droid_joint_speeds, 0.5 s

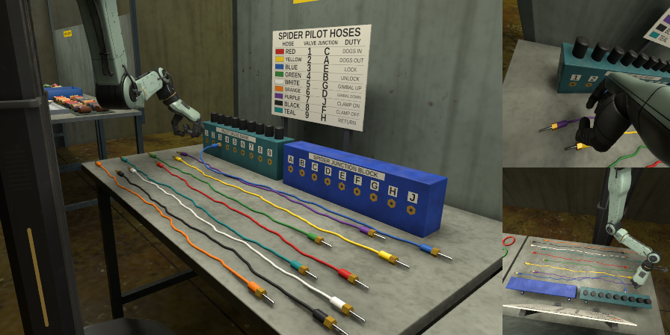R joints -62 7 92 -28 -85 83, 388 402 86, -7 20 -98, 94 -31 -13, 11, tips 22 35 129, 23 78 130, 8 53 89, -13 48 80. Torso joints 813. Base. Camera 62 -1089 415, 36 89 -29, 93 -38 0

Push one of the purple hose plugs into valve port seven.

[-0.08, -0.06, -0.10, 0.00, 0.40, -0.45, 0.90, 0.000, 0.000, 0.000, 0.000, 0.000, 0.000, 0.000, 0.000, 0.000, 0.000, 0.000, 0.000, 0.000, 0.000, 0.000, 0.000]
